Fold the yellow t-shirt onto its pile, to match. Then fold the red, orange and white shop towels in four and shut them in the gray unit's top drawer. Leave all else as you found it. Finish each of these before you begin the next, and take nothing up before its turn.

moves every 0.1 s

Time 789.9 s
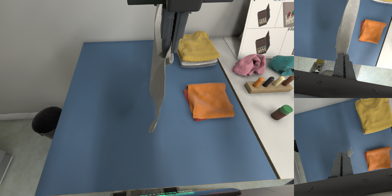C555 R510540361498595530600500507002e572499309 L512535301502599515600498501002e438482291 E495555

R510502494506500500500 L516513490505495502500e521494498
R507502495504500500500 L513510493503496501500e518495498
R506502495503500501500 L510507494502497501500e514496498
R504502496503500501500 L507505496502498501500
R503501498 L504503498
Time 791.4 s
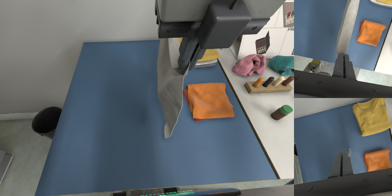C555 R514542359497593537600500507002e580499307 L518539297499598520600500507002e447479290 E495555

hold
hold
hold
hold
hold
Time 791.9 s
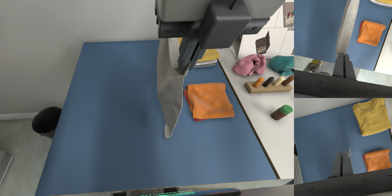C555 R514542359497593537600500507002e580499307 L518539297499598520600500507002e447479290 E495555

hold
hold
R499501500 L499502500
R498503501 L497504500
R495505502 L495506499
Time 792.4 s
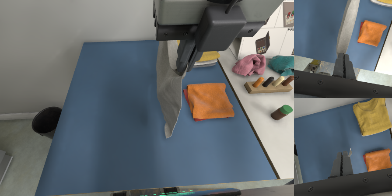C555 R513542359497593537600500507002e579499307 L517540297499598521600500507002e446480291 E495555

R492507503 L493508499498500500500
R488509504 L489511499
R485511504 L486513499497500500500
R482511502 L481512499497499500500
R478511500501500500500 L478512498
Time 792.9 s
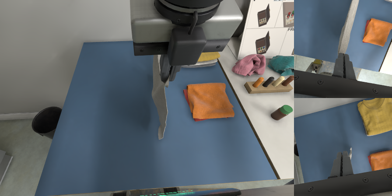C555 R505548360497593537600500507002e573502309 L510546297499599516600500508002e440483292 E495555

R476511500 L476511498498500500500
R476511500 L476511498497500500500e477506499
R476511500e478501503 L476511499497500500500e477505498
R477511499 L477511499497500500500
R477511498 L477511498497500500500
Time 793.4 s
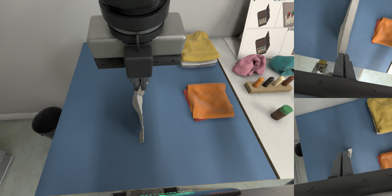C555 R493554360497593538600500507002e562503312 L497552296499599512600500507002e427487292 E495555

R477512499 L477512498497500500500
R477513499 L477513499498500500500
R478513499 L478514499498500500500
R479514498 L479514498498500501500
R479515498 L479515498498500501500e481508495
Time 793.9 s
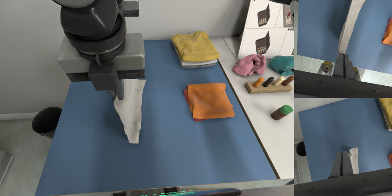C555 R481561359497593538600500507002e551507313 L485559295499600508600500507002e416492291 E495555

R480516499 L479516498498500500500e480508493
R480517499 L479517499
R480517499 L481517499499500500500
R481517498 L482517499498499500500
R482518499 L482518498
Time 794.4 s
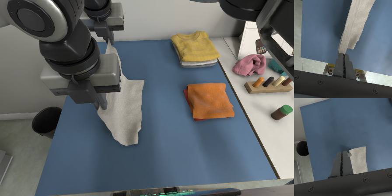C555 R470570358497593538600500507002e540513312 L475568295500600505600500508002e406498288 E495555

R482519499 L482519498499500500500
R483519499 L483519498
R484519499 L483519499
R485518499 L485518499
R487517499e482508495 L487517499499500500500
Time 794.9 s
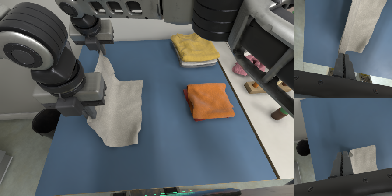C555 R462580358497593538600500507002e530520310 L466578294500600505600500507002e398505284 E495555

R490514499 L490514499
R492511499 L492511499
R495507500 L495507499
R497504500 L497504500
R499502500
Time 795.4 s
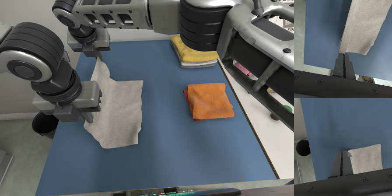C555 R459585358497593538600500507002e525523308 L463583294500600504600500507002e394509282 E495555

hold
L500500500
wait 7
R501501500 L501501500
R503502500 L503503500500500501500
R506505501499499501500 L505505500500500502500
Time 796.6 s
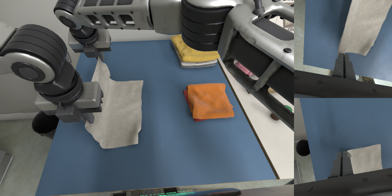C555 R459585358497593538600500507002e526523308 L464584294499600504600501507002e395509283 E495555

R508507501499498503500 L507508500500499502500
R511510500500498504500 L510511500500499503500
R514511500500498505500 L513513500500500504500e524501519
R516512501499498505500 L514514499500500504500
R516513501499498505500 L514514500500500504500
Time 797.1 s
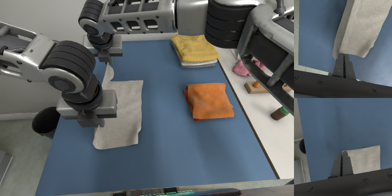C555 R466591358488592536599508511002e537525312 L470590294493600504599507508002e405510291 E495555

R515513500499498505500 L513514500500500504500
R515513500499498505500 L514514499500500504500
R515513501499498505500 L514513499501499505500
R515513501498498506500 L514513499501499505500
R515513501498498506500 L513514500500500505500
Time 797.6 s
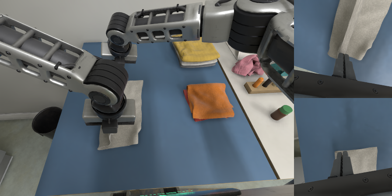C555 R474598358478591534597519514002e550529314 L477598294484599505598515509002e419514299 E495555

R515513500499498506500e523504501 L513514500500500505500
R515513500499497505500e521505500 L514514499501500505500
R516512501498497505500 L514513499501500505500
R516513501498498506500 L514513500501499505500
R516514500498498506500 L513514500500499505500
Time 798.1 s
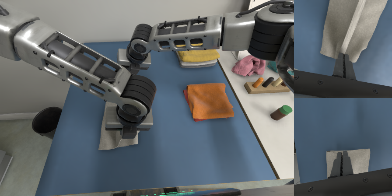C555 R482605358467589530594529518002e562533314 L485605294475597506596525510002e434520304 E495555

R515513501498498505500 L514513499500500505500
R515513501498498505500 L514513499500500506500
R515512501498498506500 L514513500500499506500
R515512500498498505500 L513512500500499505500
R513510501499499504500 L511510500500500504500
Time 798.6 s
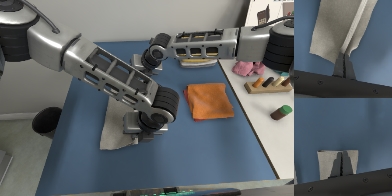C555 R490612358458587526590538520002e572539311 L492612294465593507593534511002e448526305 E495555

R510508501499499504500 L508508499500500504500
R506505500 L506506499
R504503500 L504504500
R501501500 L501502500500500501500
hold
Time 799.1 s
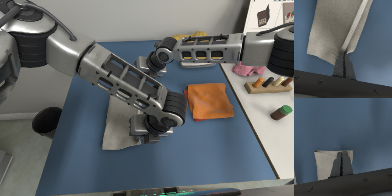C555 R493614358455586525589541520002e576541310 L494614294461592507592538511002e453529305 E495555

hold
R500500501
hold
R500500500500500501510 L500500500500500499510
R501500500 L502499500
R503500500499500501510 L503498500499499500510
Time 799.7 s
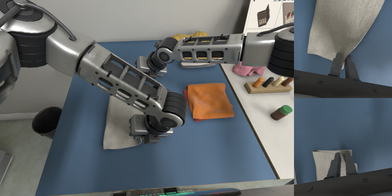C555 R493614359454585525589542520022e576541310 L494614294462592507592537511022e453529305 E495555

R505500501 L505498500
R506500501 L505499501500500500500
R505500500 L505500501
R505499500 L505500500
R508500500 L508500500
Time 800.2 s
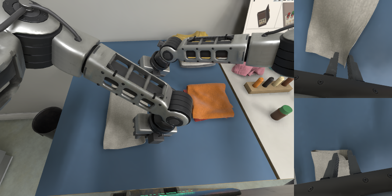C555 R496613359454585524589542520022e578541309 L497613294462592507592537511022e455529304 E495555

R511500500500500500503 L512500501500500500503
R514499501 L514499501e513500498
R515497501 L515497501e513498498
R515494501e511493498 L515494502
R514492501 L514492501
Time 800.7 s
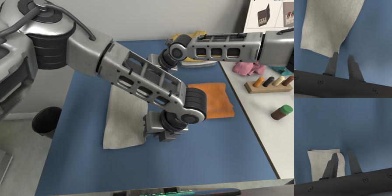C555 R503611359454585524589542520025e584540308 L505611295462592506592537511025e462529303 E495555

R509494501 L509494501
hold
R500500500
hold
R500499500
R501497500 L500497500500499499500
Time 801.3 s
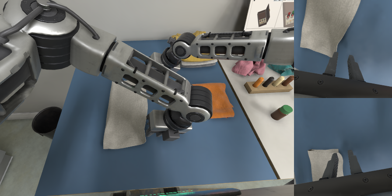C555 R505610359454585524589542520025e586538307 L506610295462592506592537511025e463528303 E495555

R502493499499502500500 L500493500500498498500
R504487498498504500500 L501487500501497497500
R506481497497506499503 L502482500502495496503
R507477495496508499500 L502477500502493495500
R508476493494510499504 L500476500502491494500
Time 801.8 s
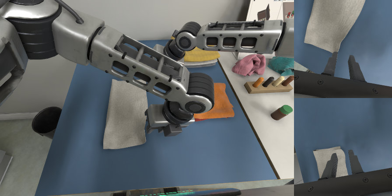C555 R508601358457587525590542508030e589534307 L507601295469595506593530520028e459524304 E495555

R508480490493512500500 L498478500503488493500
R507484489492513501500 L495482500502486493504
R506486487492514501500 L491484500502485493500
R506487486491515501504 L487485500502485493500
R506489486491515502500e508490496 L484486499502485493500e470488499
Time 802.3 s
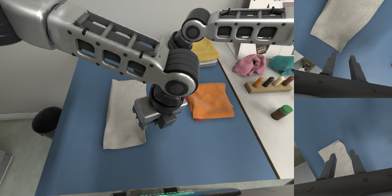C555 R512593351462590522588542479034e594529305 L502592295480598503588516545032e447519305 E495555

R506490485492514502500 L481487500502485493504
R506491484492514501500 L479489500502485493500
R505493483491514501503 L478491500502485493500
R504494483491514501500 L477492499502485494500
R503495482492514502500 L477493499502485494503
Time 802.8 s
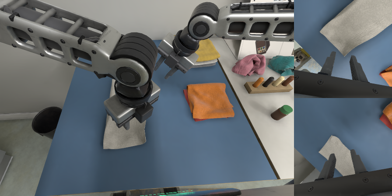C555 R514589342465592517578539450037e598525302 L491587294492600504573503568039e428515302 E495555

R503496481492515502500 L478495499502485493500
R503498480492515501503 L479497500501485493500
R502499480492515500500 L481499500500485494500
R501500479492515500500 L482500500500485494503
R501500478492515500500 L483500499499485494500
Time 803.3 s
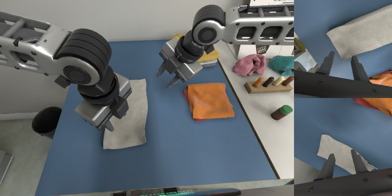C555 R516588331468594514559532426040e601525300 L480585294504600504551494586042e409515295 E495555

R500501476492515500500e501497500 L483501499498485495500
R500502475492515499500e500496500 L483502499498485495500
R499502475492515499503 L483502499498485495500
R498503474493515499500 L483502499498485495500
R498504472493514499500 L484503499499485494503
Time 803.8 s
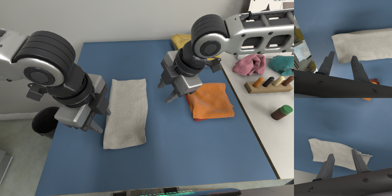C555 R515589318472596509537520409043e601524300 L472586294513599503525494597043e395518285 E495555

R497505471492515499500 L484505499499485494500
R497505471492515499500 L484506499498485495500e479504477
R497505473493513499500 L485506500498486495500
R497506476494512499503 L488505500499488496500
R497505481495510500500 L491505499499491497500
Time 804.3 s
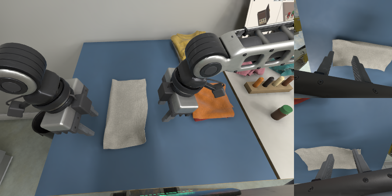C555 R514592304475597504513507401046e599526302 L464589293521598505499495600045e385522273 E495555

R498504485496507500500 L492504499499493497500
R499503490498504500500 L495503500499495498500
R499502493499503500500 L497502500499497499500
hold
hold
hold
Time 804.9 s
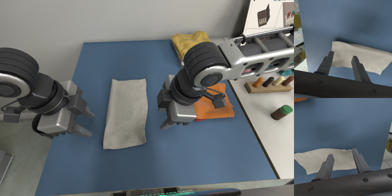C555 R513593300475597503507504400046e598528302 L462590293523597505493497600045e382523269 E495555

R497501499 L501502499
R494502498 L502503498
R490503496 L503506497
R486505494e483502509 L505509496
R483508493e479502511 L506512495
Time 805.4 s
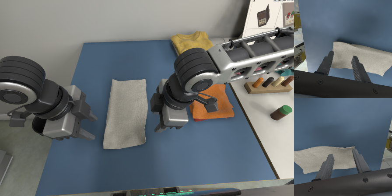C555 R508595298475597503507504400046e593529305 L464594292523597505493497600045e383525270 E495555

R482510493499500500500e478507510 L507513495501500500500
R482511493e479509509 L507515495
R483510493e480510507 L506514495
R485512494e481509506 L505515495
R487513494500499500500e484509505 L505515496
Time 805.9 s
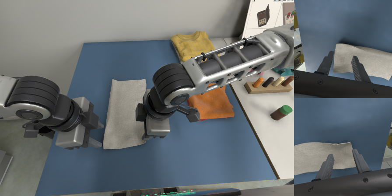C555 R499601294475597502507504400046e582533310 L467601289523597506493496600045e386528274 E495555

R489514495e485511503 L505516497
R490514496 L505515498500500501500
R492515497 L503516498
R493516497 L503517498
R494517497500500499500 L502517499
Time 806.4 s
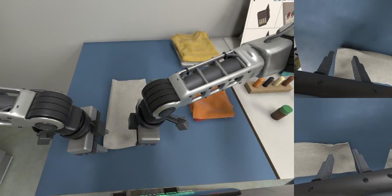C555 R494609292476597501508503400046e576539311 L469610288522597505493496600045e389534277 E495555

R495518497 L502516499
R497517499 L502515499
R498516499 L502514499
R499512500 L501510500
R500507499 L500506500
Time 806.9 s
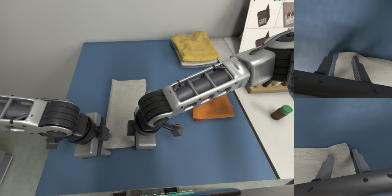C555 R493617291476597501508503400046e573544310 L470617288522597506493496600045e390539278 E495555

R500503500
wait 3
L500502500
hold
hold
R500501501 L500502501
R500501502499500500496 L500502502500500500495
R500501503 L500502503
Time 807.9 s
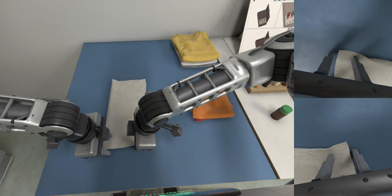C555 R493617292476597502508504400042e573545310 L470617288522597505493496600045e390539278 E495555

R500501504500500500494 L500502504501500500489
R500502504 L500502504
R500502504500500500493 L500502504500500500494
R500501504 L499502505
R500502504499500500495 L499502504500500500494
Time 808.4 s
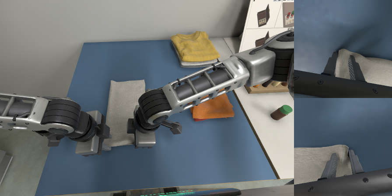C555 R493617293476597502508504400029e573544310 L470617290522597506493495600028e390539278 E495555

R500502505 L499502504
R501502504500501500494 L499502503499500500495e501498502
R501502505 L499502504e500497502
R501502504500500499494 L499502504500500500494e502498502
R501502505 L499502503
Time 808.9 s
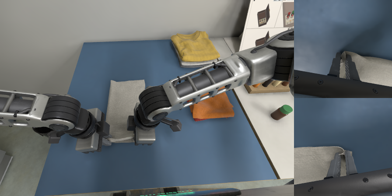C555 R493617295476597502508504400012e574544310 L470617292522597506493495600013e391537279 E495555

R501502504499500500496 L499503503500499500496
R501502504 L499503503
R500502503 L499503502
L499503502
hold
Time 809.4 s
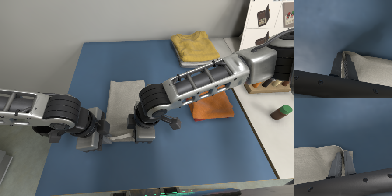C555 R492617297475597501508503400008e574544310 L470617293523597506493495600009e391537279 E495555

R501502501
hold
hold
hold
hold
L499503501
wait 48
R501493503 L499493503
R501484505 L498484505
R500478505500500499495 L499478506500500500495
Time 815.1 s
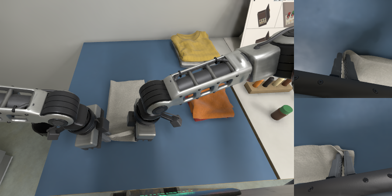C555 R493613297476597501508503400007e575542310 L469614294522597506492495600008e390535279 E495555

R499477503 L500477505
R499478503500500500500e501484503 L500477506
R500479504 L500478506
R500487503 L499487503
R500496501 L500495501
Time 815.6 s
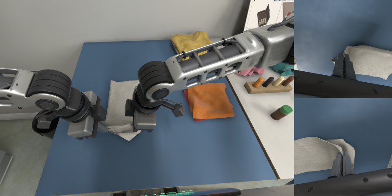C555 R493603299476597501508503400003e575535312 L469603296522597506492495600003e389530278 E495555

L500500500
hold
hold
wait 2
R500502499 L500502499
R500504499 L500504499
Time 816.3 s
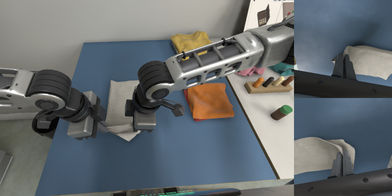C555 R493603299476597501508503400003e575535311 L469604296522597506492496600003e389530278 E495555

R501507498 L501507498
R501509497 L501510496
R501512496 L501513495499500500500
R501514496501500500500 L501515495
R501514496 L501516495
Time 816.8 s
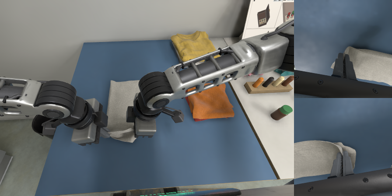C555 R493609297476597502508504400003e575538311 L470610294522597505493496600003e390533279 E495555

R501514495 L501515494
R501512496 L501513495
R501510497 L501511496500501500500
R501508498 L500509497
R501505499 L500506498
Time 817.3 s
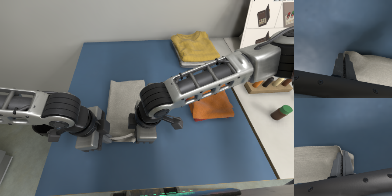C555 R493615296476597502508504400003e575542310 L470616292522597505493496600003e391537279 E495555

R500502499500501500500
hold
R500501500500500500500
hold
R500500500500500500511
R501500498
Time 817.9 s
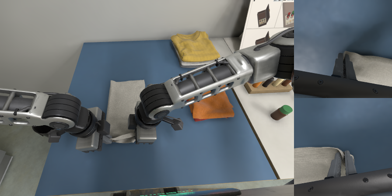C555 R494615295476597502507504400014e575543310 L470616291522597505493496600003e391537279 E495555

R501500496500499500519
R501499493
R500497492499500500514
R500496492 L500501500500499498500
R499496492500500500506 L500501499500499496500
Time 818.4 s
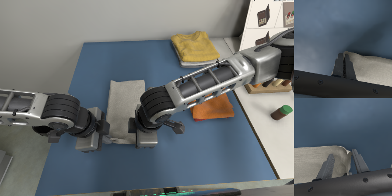C555 R494614292476597501507503400050e575543310 L470616291524597505492496600003e390538278 E495555

R496496494501500498500 L500500499500500495500e493497493
R493496496500500494500 L499500500501500494500
R491497499500500492500 L499500501501500494500
R489499499501500491500 L499500500500500495500
R491501499501501493500 L500500500500501497500
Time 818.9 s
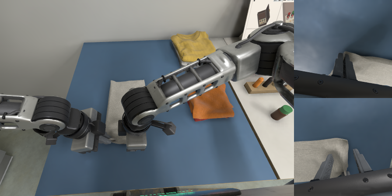C555 R490613290487599503508504400050e564542312 L470616291533594506492496600003e387537274 E495555

R494502500501500495500
R497502500500500497500 L500500500500500500500
hold
hold
hold
R500501500
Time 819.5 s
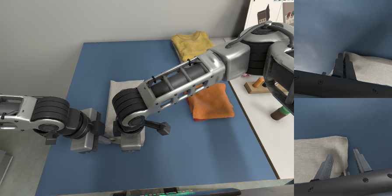C555 R488613290491600503507504400050e560542312 L470616291533594506493496600003e386537273 E495555

R500503501e499497501
R500505502501500499500e497498501
R499507502
R499508502501500499500
R499507502
